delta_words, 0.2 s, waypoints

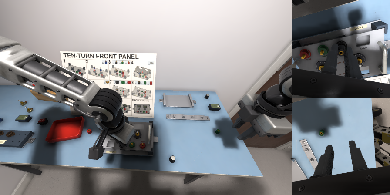R 310 342 178, 0 100 0, -6 0 -100, 30. L -93 405 170, 0 100 1, -87 0 50, 14. Base. Head 0 46. Camera 472, 0 72 70, 100 0 0

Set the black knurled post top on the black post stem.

R right 0 L down 1 cw 30 close 5 B500500500
